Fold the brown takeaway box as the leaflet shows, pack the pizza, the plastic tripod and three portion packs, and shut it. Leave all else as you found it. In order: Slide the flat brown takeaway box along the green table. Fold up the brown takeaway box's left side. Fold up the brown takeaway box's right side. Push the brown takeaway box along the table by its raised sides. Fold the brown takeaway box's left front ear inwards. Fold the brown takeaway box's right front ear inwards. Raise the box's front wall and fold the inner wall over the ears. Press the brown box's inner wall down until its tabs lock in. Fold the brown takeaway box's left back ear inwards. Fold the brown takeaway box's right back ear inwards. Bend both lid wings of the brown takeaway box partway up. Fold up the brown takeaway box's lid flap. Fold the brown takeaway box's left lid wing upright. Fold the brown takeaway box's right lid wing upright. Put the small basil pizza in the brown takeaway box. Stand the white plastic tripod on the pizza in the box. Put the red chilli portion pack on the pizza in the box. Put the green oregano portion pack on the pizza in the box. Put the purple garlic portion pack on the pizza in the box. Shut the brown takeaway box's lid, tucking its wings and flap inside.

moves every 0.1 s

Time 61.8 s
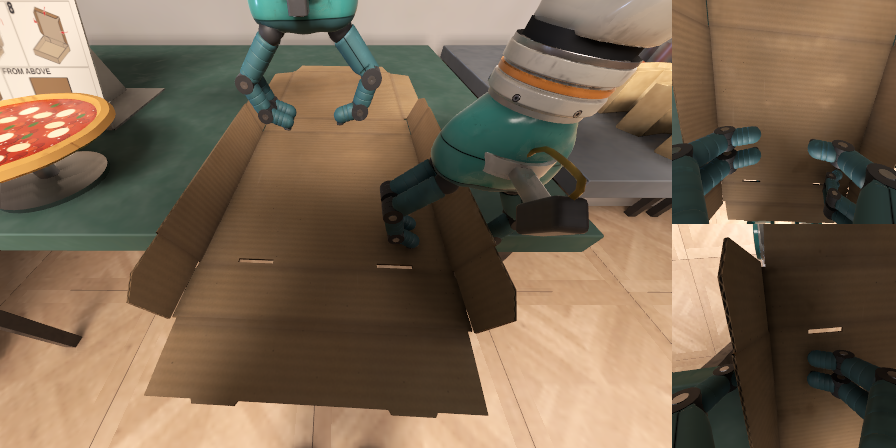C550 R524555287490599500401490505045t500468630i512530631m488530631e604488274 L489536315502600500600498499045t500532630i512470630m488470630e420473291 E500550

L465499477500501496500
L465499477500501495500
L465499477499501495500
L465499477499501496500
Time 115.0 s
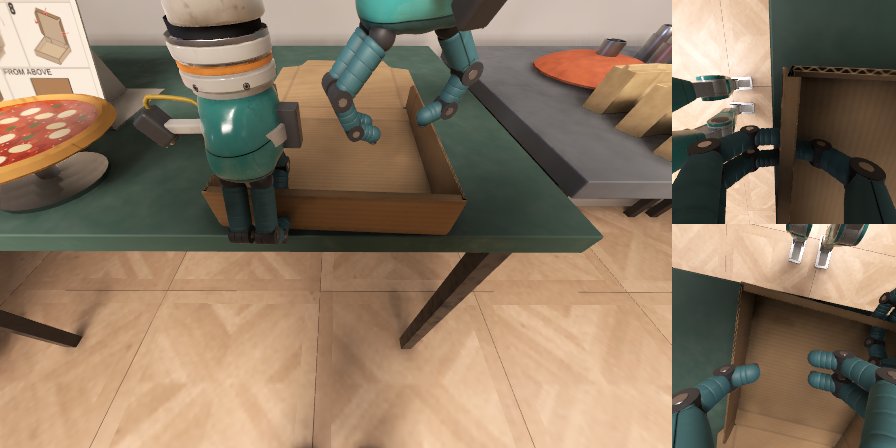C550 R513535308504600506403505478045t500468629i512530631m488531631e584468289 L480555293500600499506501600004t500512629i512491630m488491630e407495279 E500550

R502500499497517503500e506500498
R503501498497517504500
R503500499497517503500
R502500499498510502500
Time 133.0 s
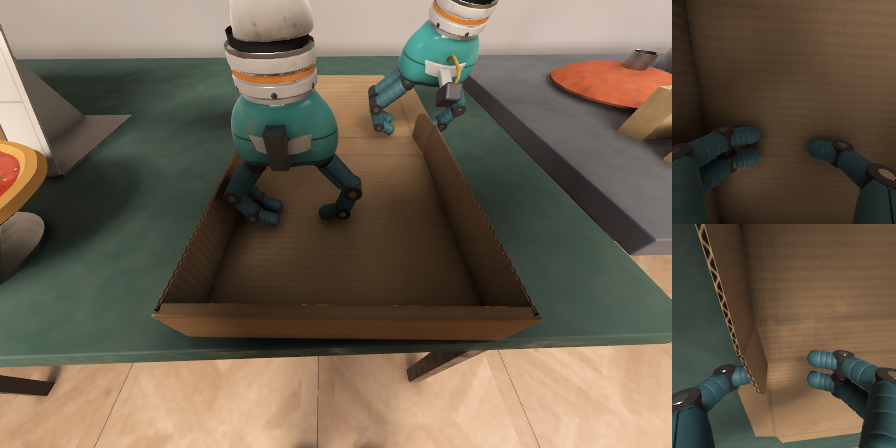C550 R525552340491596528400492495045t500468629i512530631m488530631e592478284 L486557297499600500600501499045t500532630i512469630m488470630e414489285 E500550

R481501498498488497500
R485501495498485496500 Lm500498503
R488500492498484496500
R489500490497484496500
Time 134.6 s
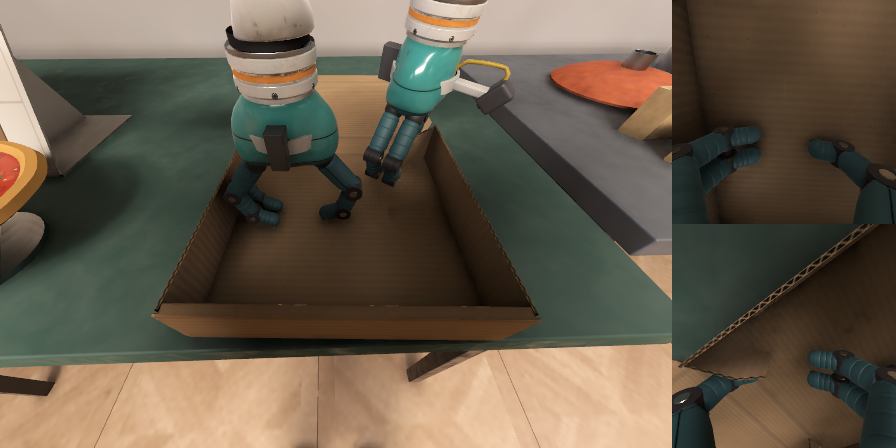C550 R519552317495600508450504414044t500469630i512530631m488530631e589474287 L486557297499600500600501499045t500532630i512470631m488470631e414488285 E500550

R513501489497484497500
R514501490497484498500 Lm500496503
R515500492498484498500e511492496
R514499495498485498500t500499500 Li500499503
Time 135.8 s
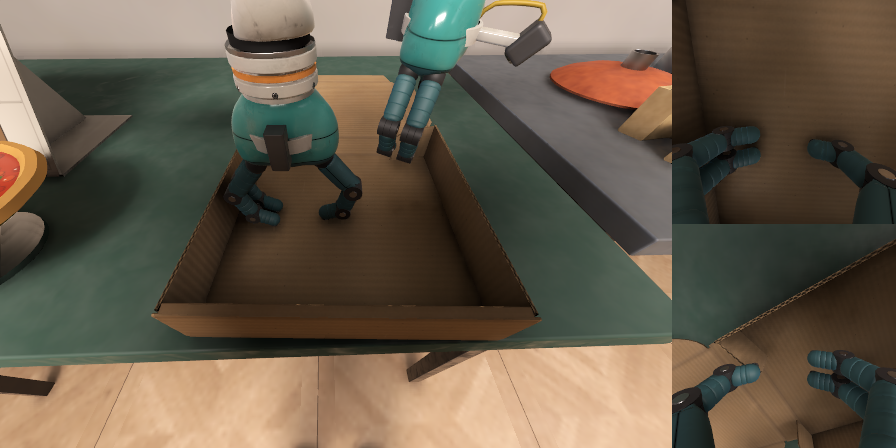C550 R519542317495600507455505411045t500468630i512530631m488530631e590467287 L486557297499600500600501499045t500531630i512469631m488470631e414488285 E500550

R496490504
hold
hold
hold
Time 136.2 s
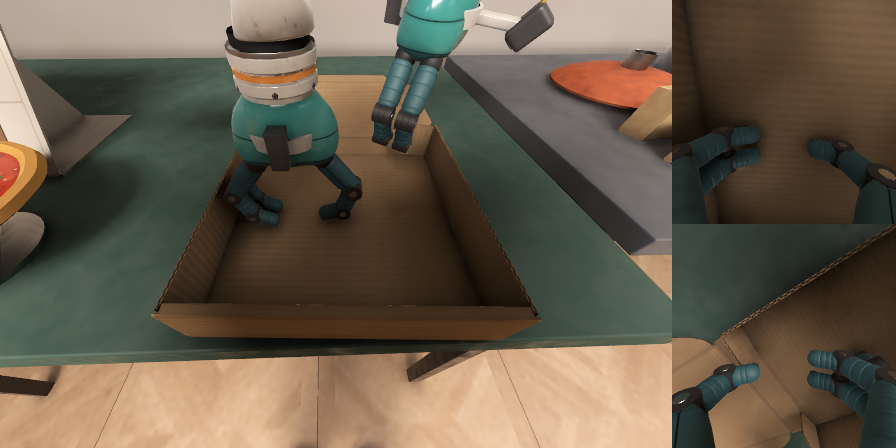C550 R518541318495600508453504412045t500468630i512530631m488530631e590466287 L486557297499600500600501499045t500531630i512469630m488470630e414488285 E500550

Lt500501500
hold
Rt500504500i500498500m500497500 L499506500m500495503
R500498501t500506500i500495500m500495500 L499492500
R500496500t500506500m500495500 L499474500
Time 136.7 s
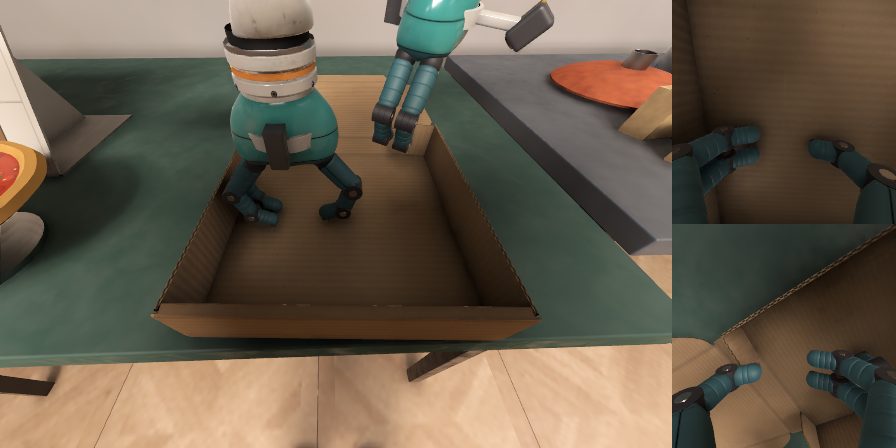C550 R518540318495600507453504412040t500471630i512529631m488528631e590466287 L486555297499600500600501499047t500532630i512469632m488467632e414488285 E500550

R500494500i500495500m500495500 L500460501i500501500m500501500
R500494500500501500500t500503499i500495500m500496500 L500457500i500501499m500503498
R500494501499507501500 L497469503500500499500i500501498m500504498
R500494502498513502500t500498500i500499500m500499500 L493484508501500499500t500499500m500503498
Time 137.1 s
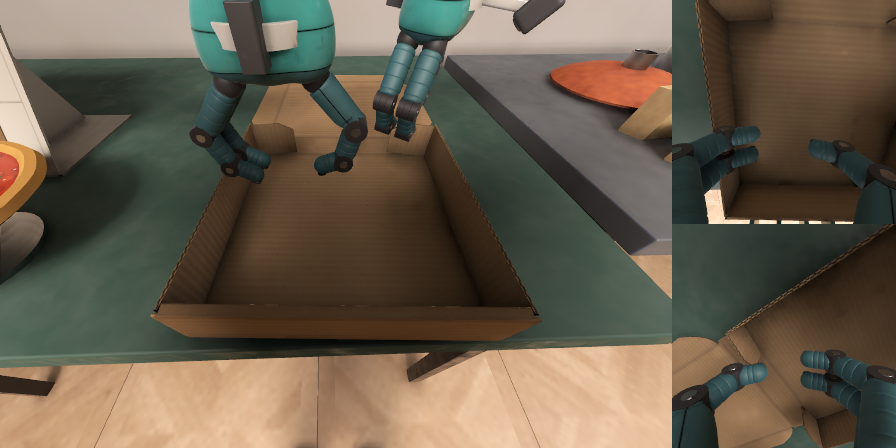C550 R518537318495600508449504414031t500475629i512523630m488523631e590465287 L486539298501600501600499499047t500532630i512469631m488468632e411479287 E500550

R500495502497516502500t500502499i500498499m500497499 L492493509501500499500
R500494502496517503500t500499500i500500501m500499500 L492494510501500499500
R500494502497518503500t500503499i500497499m500497499 L492493510501500499500
R501494502497518503500t500501500i500500501m500501500e502496500 L492493510502500499500
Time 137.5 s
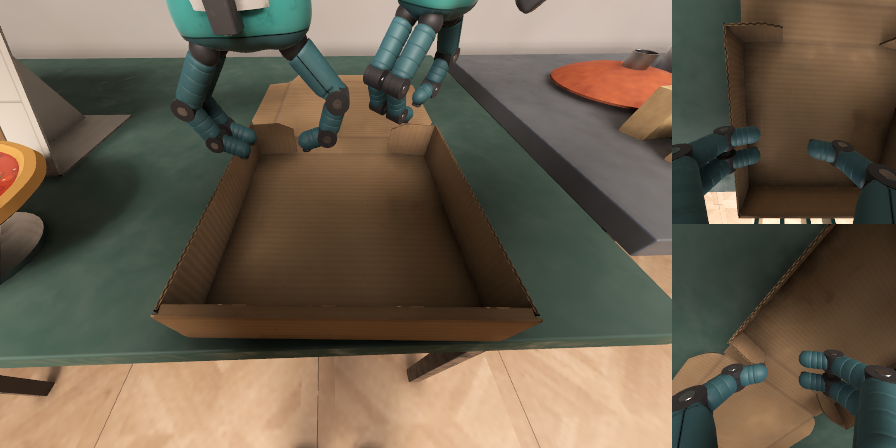C550 R518534319493600504428498430029t500475629i512522631m488521630e591465286 L482535302502600503600498499045t500531630i512470631m488469631e408476286 E500550

R500494502497517503500 L492494509502500499500
R500494502497517502500 L492494509501500499500
R500493502497517502500i500501500 L492493510502500499500
R500494502496517503500 L492493510502500499500
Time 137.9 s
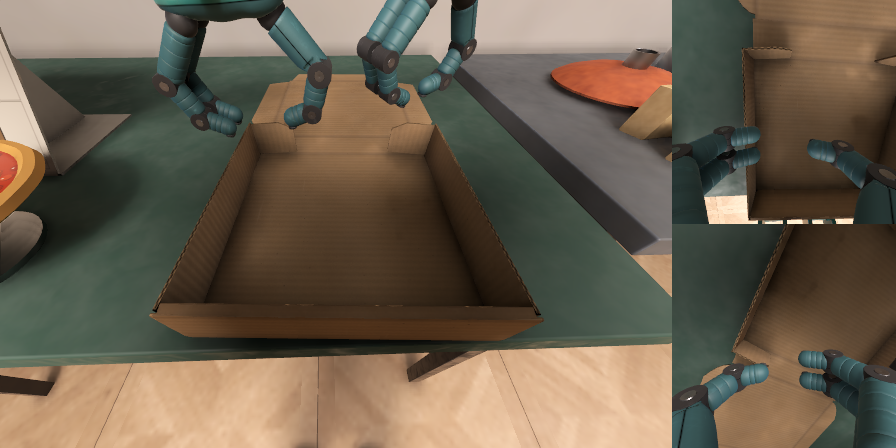C550 R518531320490599502413492452029t500476629i512522631m488522630e591463286 L479532306504600506600496499045t500531630i512470630m488469630e404474285 E500550

R500494502497517503500 L492493510501500499500
R500494502497517503500 L492494510501500499500
R500494502497517503500 L492494509502500499500
R501494502497517503500 L492493509502500499500
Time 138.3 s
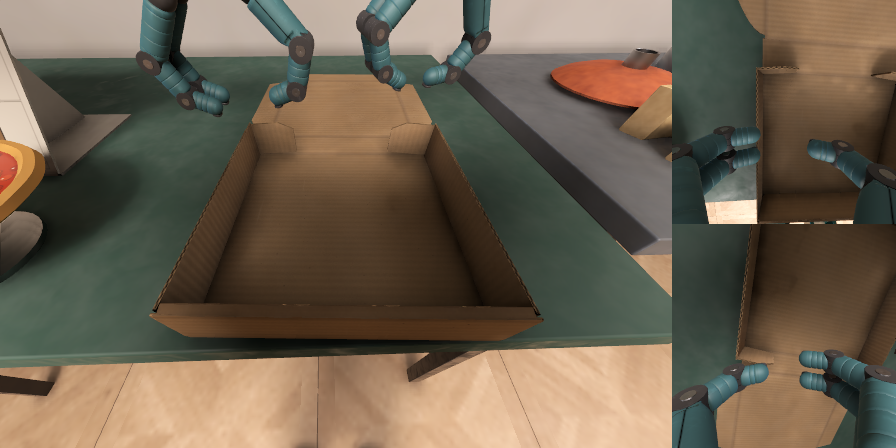C550 R518528321486599501404486477029t500476629i512522631m488522630e593463286 L475529311505600508600495498045t500531630i512470630m488469630e401472283 E500550

R500493502497517503500 L492493510502500498500
R500494502497517502500 L492494510
R500496501498512501500 L494496506
R500499501499504501500 L498498502501500500500
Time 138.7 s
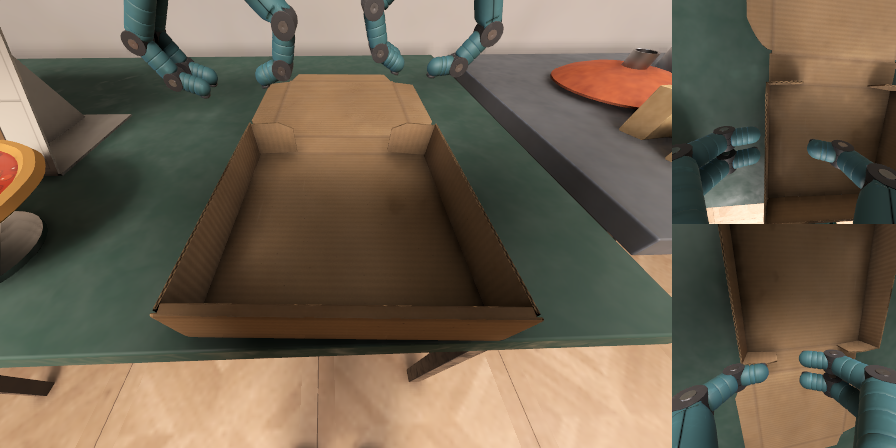C550 R518525321483598501402483501029t500476629i512522631m488522630e594462285 L472526314507599510600493498045t500531630i512470630m488469630e398471282 E500550

R500500500
hold
R500500500
hold
L500501500
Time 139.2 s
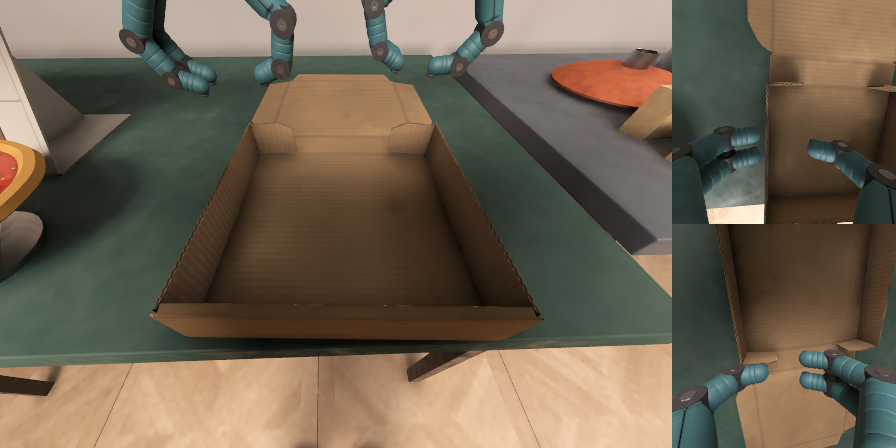C550 R518525321482598500402482501029t500476629i512522631m488522630e594462285 L472526314507599511600493498045t500531630i512470630m488469630e398470282 E500550

L500502500
hold
hold
L500500499
hold
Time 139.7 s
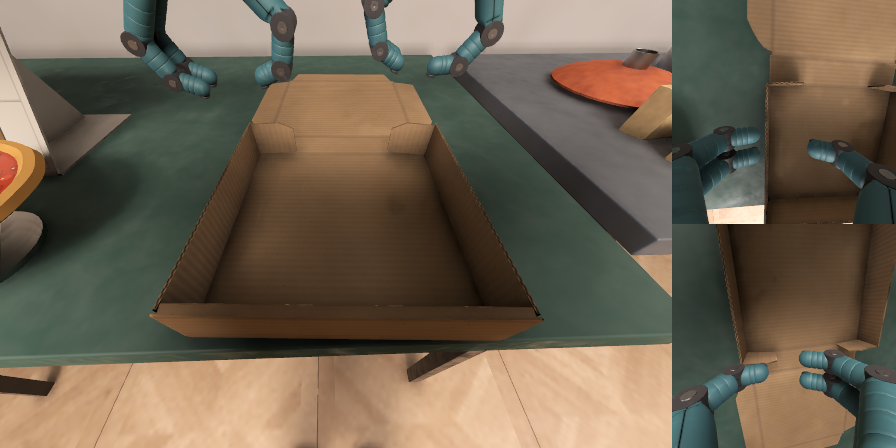C550 R518525321482598500402482501029t500476629i512522631m488522630e594462285 L472526314507599511600493498045t500531630i512470630m488469630e398471282 E500550

Le500492500
Le500479501
Le501469502
Le502467502
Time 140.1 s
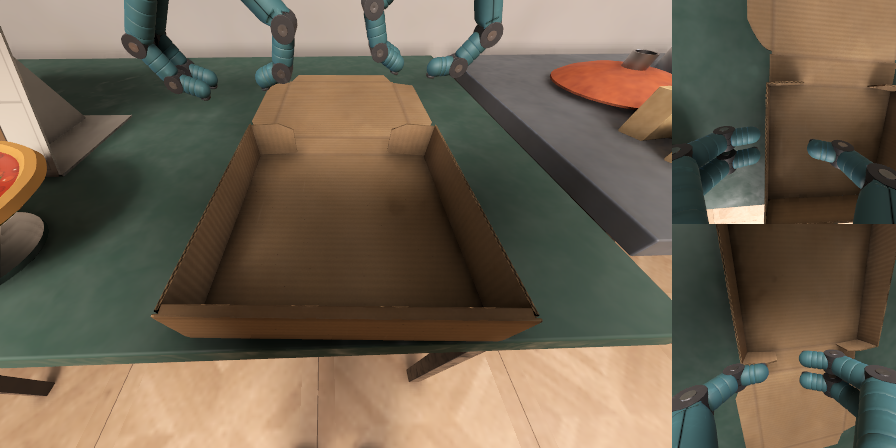C550 R518526321482598500402482501029t500476629i512522631m488522630e594462285 L472527314507599511600493498045t500531630i512470630m488469630e398463282 E500550

L500500500e504467501
Le506467501
Le508467500
Le510469500
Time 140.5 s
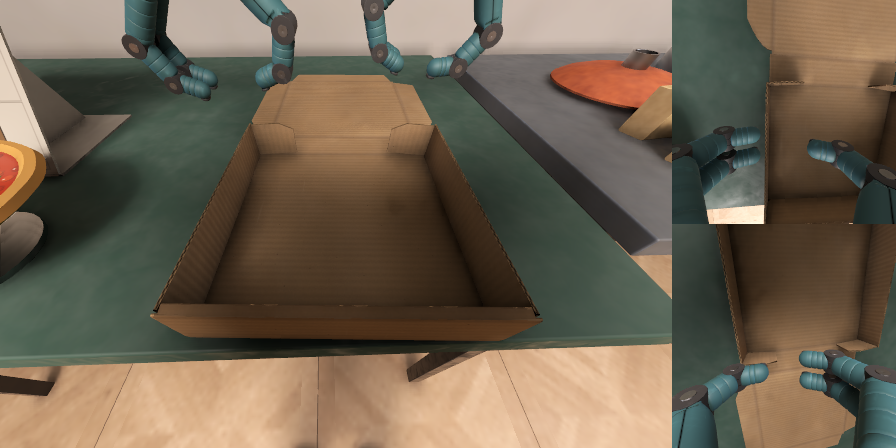C550 R518526321482598500402482501029t500476629i512522631m488522630e594462285 L472527314507599510600493498045t500531630i512470630m488469630e401449283 E500550

Le512469499
Le514471499
Le516470498
Le517472498
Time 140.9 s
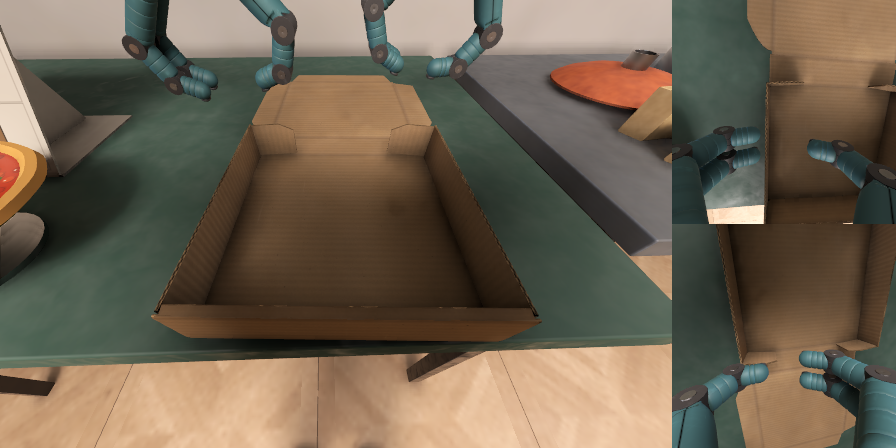C550 R518526321482598500402482501029t500476629i512522631m488522630e594462285 L472527314507599511600493498045t500531630i512470630m488469630e406435282 E500550

Le519473498
Le521473497
L500500500500501500500e523474496
Le517482497
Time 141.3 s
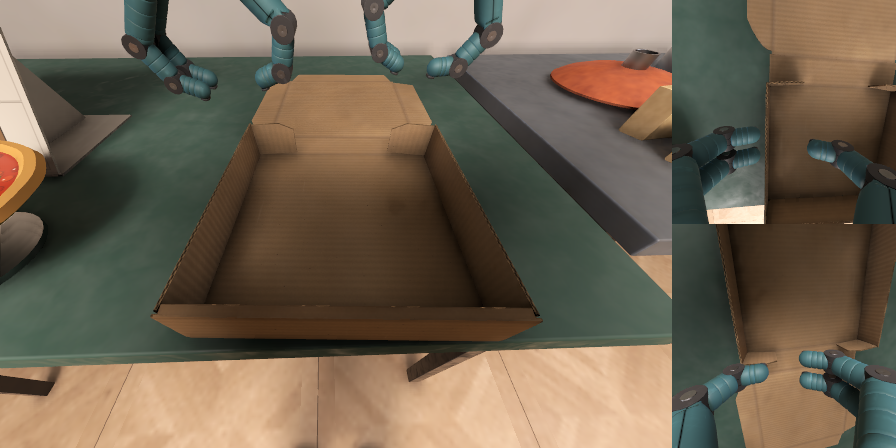C550 R518526321482598500402482501029t500476629i512522631m488522630e594462285 L472527314508599510600492498045t500531630i512470630m488469630e415423281 E500550

hold
hold
hold
hold
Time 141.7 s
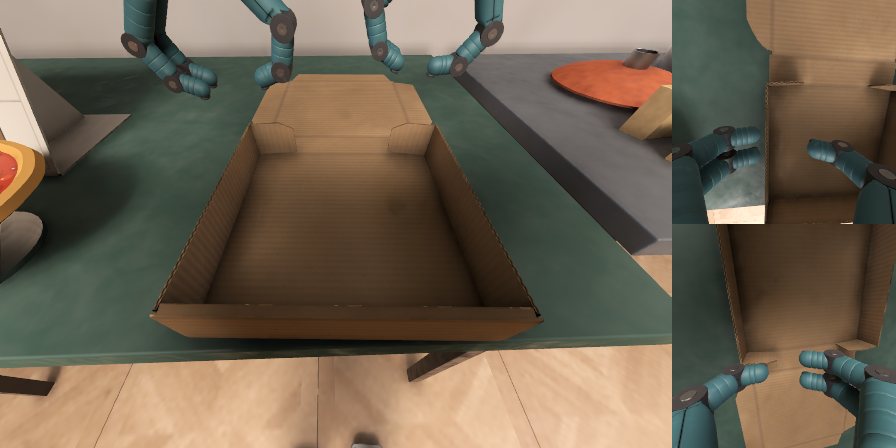C550 R518525321482598500402482501029t500476629i512522631m488522630e594462285 L472526314508599510600492498045t500531630i512470630m488469630e417421280 E500550

hold
B506502503
B518507510
B531513518
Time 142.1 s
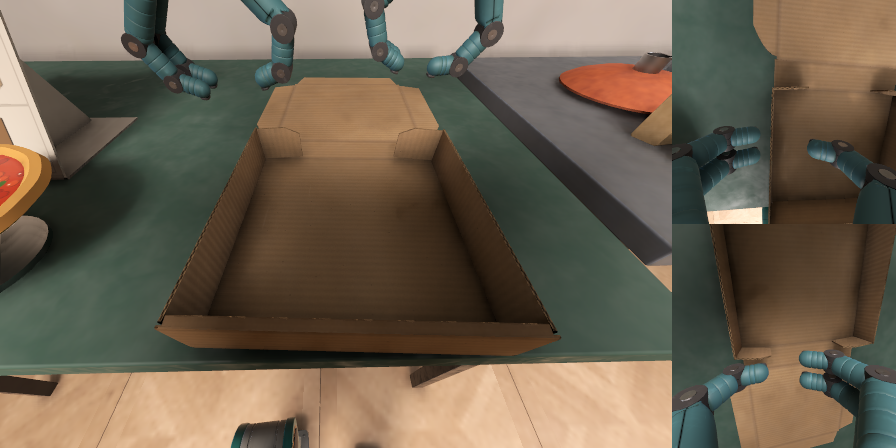C550 R518525321482598501402482501029t500476629i512522631m488522630e594462286 L472526314507599511600493498045t500531630i512470630m488469630e416421282 E500550

B543517524
B550520528
B552521530
B550521529
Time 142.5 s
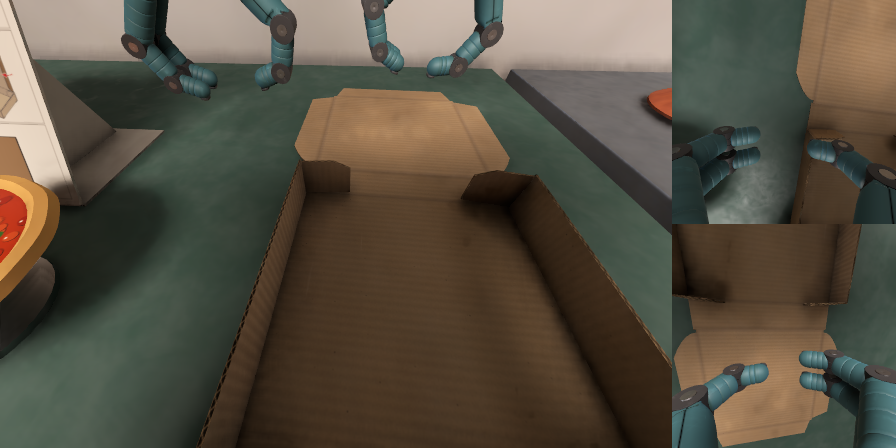C550 R518526321482598500402482501029t500476629i512522631m488522630e596462281 L472527314508599510600493498045t500531630i512470630m488469630e419421278 E500550

B544518525
B533513519
B520508511
hold
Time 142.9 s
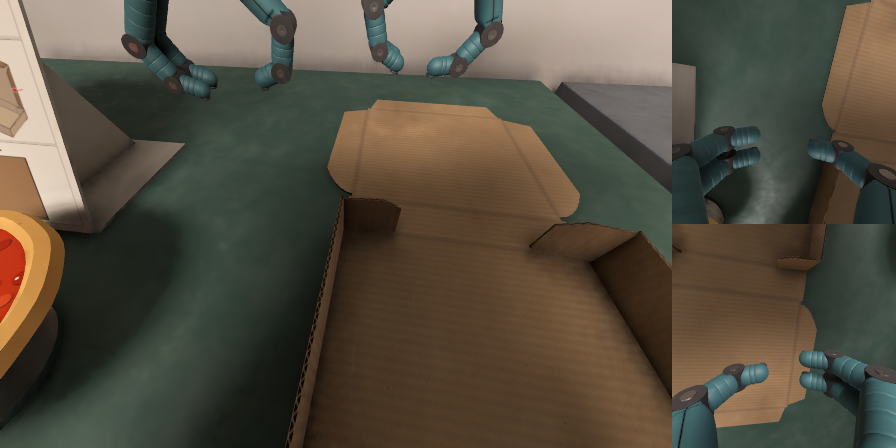C551 R518526321482598500402482501029t500476629i512522631m488522630e595462284 L472527314508599510600492498045t500531630i512470630m488469630e417421279 E500550

hold
hold
hold
hold
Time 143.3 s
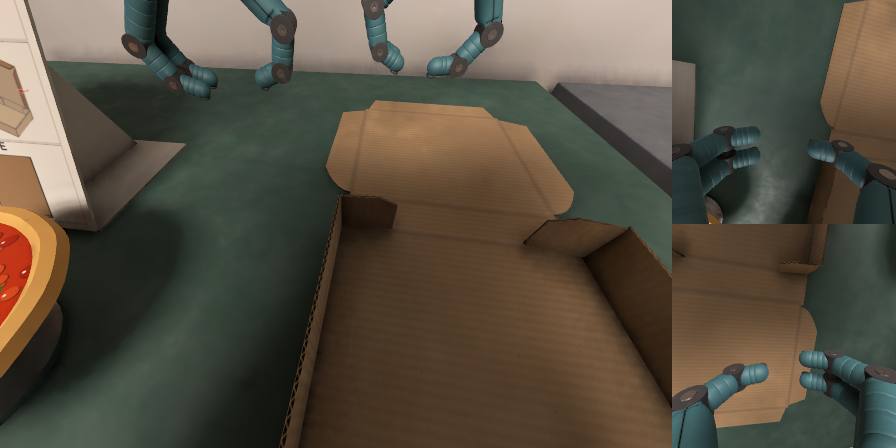C550 R518526321482598500402482501029t500476629i512522631m488522630e594462285 L472526314508599510600493498045t500531630i512470630m488469630e417421281 E500550

hold
hold
hold
hold
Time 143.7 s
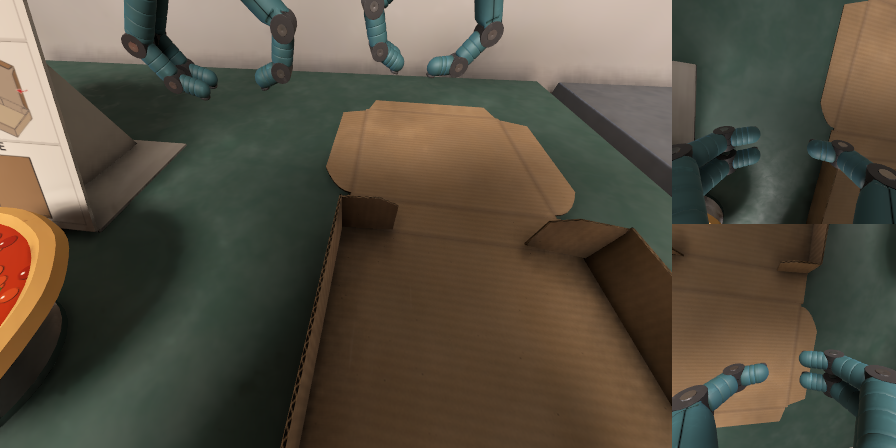C550 R518526321482598500402482501029t500476629i512522631m488522630e594462285 L472527314508599510600493498045t500531630i512470630m488469630e417421281 E500550

hold
R492504482500502499500 L513503514503503495500t500503502i500495504m500495504
R484508463500504499500 L526506528506507490500t500507508i500490511m500490511
R480510457500505499500 L529507532507508488500t500509510
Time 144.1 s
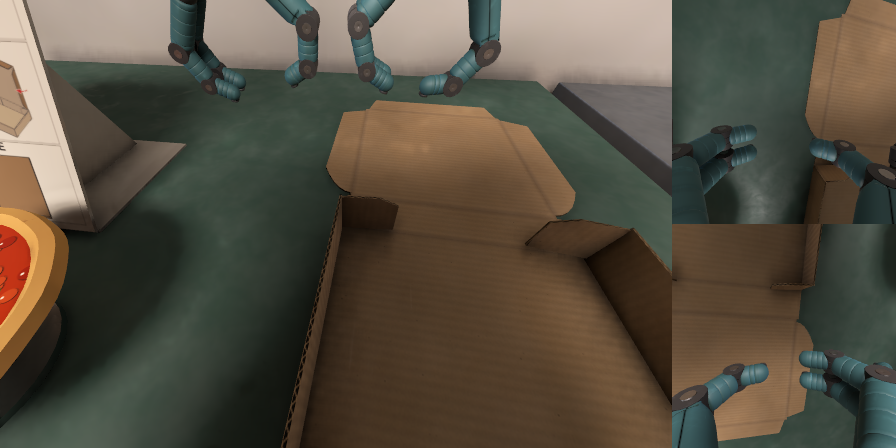C550 R514528311483599501402483505029t500476629i512522631m488522630e594463285 L479528322518597515598483491056t500536634i512463637m488463637e418425283 E500550

R480509458500506499500 L529507533508507488500
R481509457500505499500 L530507533508507487500t500505505
R481510457499505499500 L530507533508508487500t500502502
R481510458499505499500e482505507 L530507533508508488500t500503501
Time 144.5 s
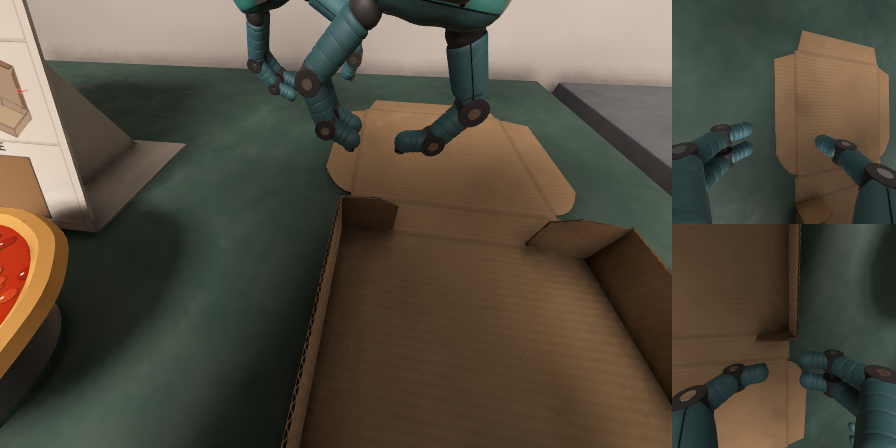C550 R505532292485599502402485513029t500476629i512522631m488522630e590466287 L493531337537590522592468477066t500542641i512459641m488459641e419437288 E500550

R481511461499505499500 L528508532507507488500t500500499
R479514478 L519514531505505491500t500499499
R479520496500501500500 L510522530502502495500
R486524503 L507524529500501496500
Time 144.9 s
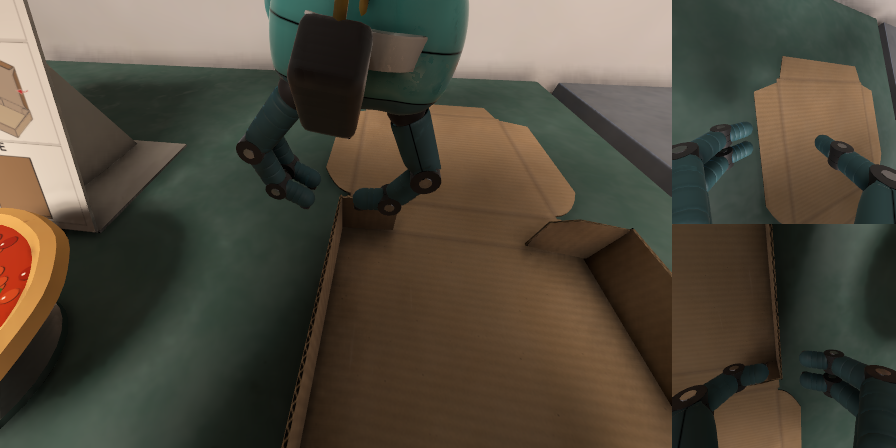C550 R496539284486599503402485516029t500476629i512522631m488522630e580471290 L501538350548584524586459469065t500541640i512460641m488459641e422455291 E500550

R496526501 L506523526500501496500
R500526500 L504519516499500498500
R500523500500500500500 L503514506498500500500
R500514500 L502511501497500501500
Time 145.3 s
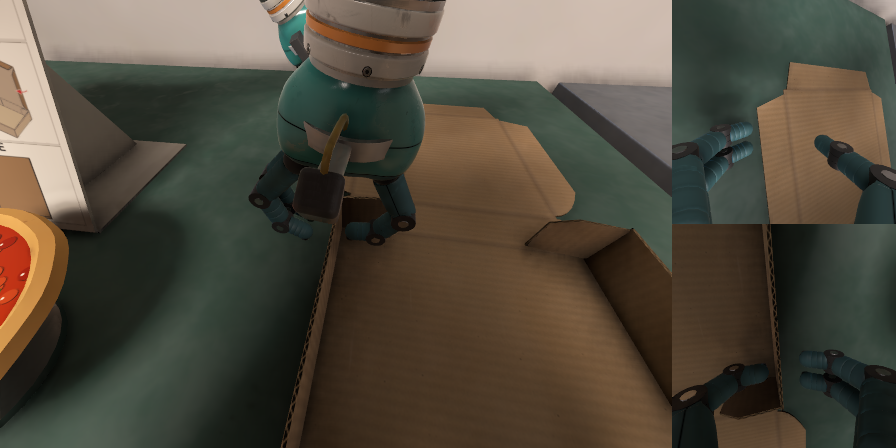C550 R496550284486599502402486516029t500476629i512522631m488522630e578478289 L502546356550584521585457469065t500541640i512460641m488459641e427468292 E500550

L501511500497499501500
L500507500
hold
hold
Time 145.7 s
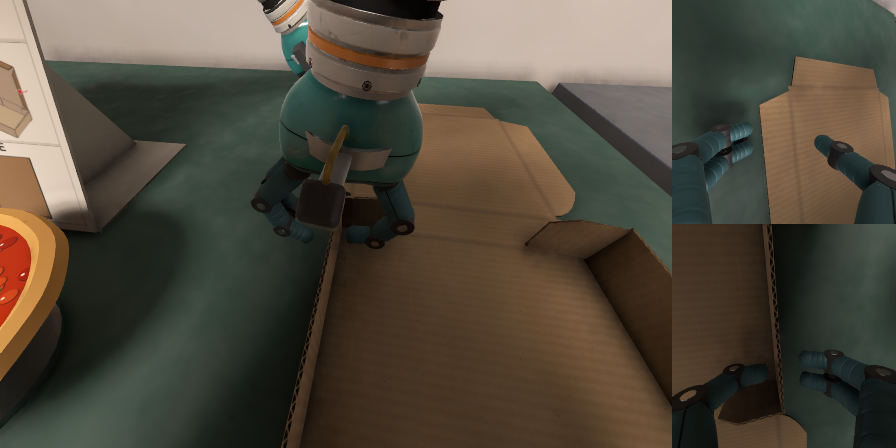C550 R496550284486599503402485516029t500476629i512522631m488522630e578479289 L502549356550584520585457471065t500541640i512460641m488459641e429470292 E500550

R500500500
hold
hold
L501499500
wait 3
Rt500505501i500495500m500496501 L500500501
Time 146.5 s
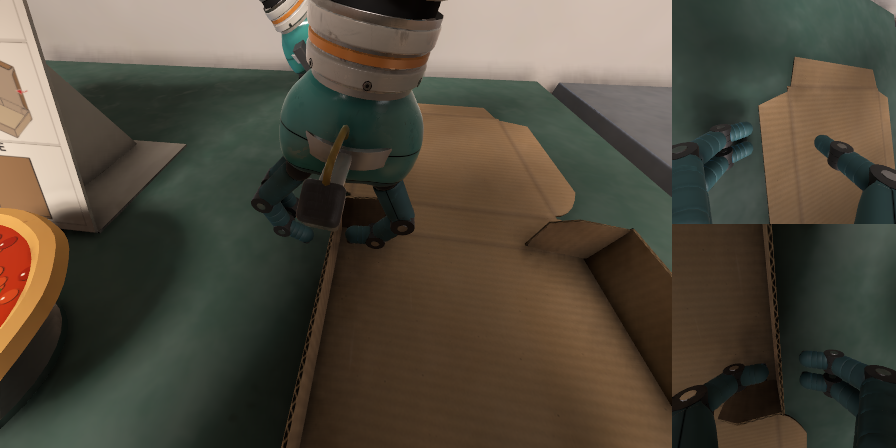C550 R496550284486599503402485516029t500477629i512522631m488522630e578479289 L503548356550584520585457471065t500541640i512460641m488459641e429470292 E500550

hold
Rt500505500i500495500m500495500 L500500500
Rt500503500i500495500m500495500
Rt500502500i500495500m500495500
